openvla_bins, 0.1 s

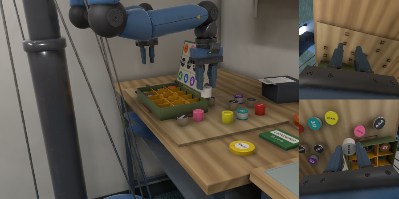R 185 -49 935, 6 95 32, -95 15 -26, 34. L -8 -183 1349, 6 95 31, 93 -17 33, 29. Base. Camera 376, -6 -95 -31

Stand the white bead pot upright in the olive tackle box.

123 126 140 128 128 127 0 128 128 128 128 128 128 80 128 128 128
